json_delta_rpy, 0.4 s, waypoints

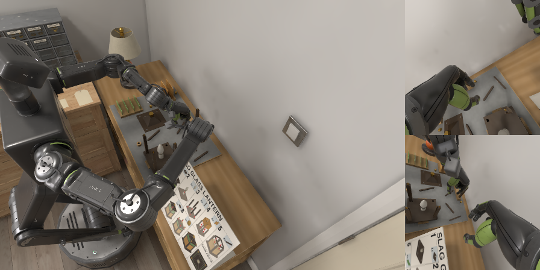R 523 -261 342, 0 1 -100, 65 76 0, 41, tips 15 19 124, 24 75 126, 6 75 125, -10 41 66, -22 39 59. L 545 -88 248, 1 -8 -100, -100 -4 -1, 13, tips 15 -27 124, 15 -67 125, 6 -44 74, -10 -40 66, -21 -39 59. Base. Camera 192 -756 1130, 36 51 -78, 86 -50 8

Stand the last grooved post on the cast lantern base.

{"right": {"position": {"x": 0.1, "y": 0.1, "z": 0.6}, "rotation": {"roll": 0.0, "pitch": -0.1, "yaw": 0.0}, "thumb": {"thumb_x": -0.5, "thumb_y": 0.1, "thumb_z": 0.0}, "index": {"index_x": 0.1, "index_y": 0.7, "index_z": 0.0}, "ring": {"ring_x": 0.0, "ring_y": 0.0, "ring_z": 0.1}, "little": {"little_x": 0.7, "little_y": 0.1, "little_z": -0.8}}, "left": {"position": {"x": 126.9, "y": 94.6, "z": -10.6}, "rotation": {"roll": 0.2, "pitch": 0.5, "yaw": -2.1}, "thumb": {"thumb_x": 0.1, "thumb_y": 0.2, "thumb_z": 0.0}, "index": {"index_x": -0.1, "index_y": 0.6, "index_z": 0.0}, "middle": {"middle_x": -0.1, "middle_y": -0.2, "middle_z": 0.1}, "ring": {"ring_x": -0.1, "ring_y": -0.2, "ring_z": 0.1}, "little": {"little_x": 0.3, "little_y": 0.2, "little_z": -0.6}}}
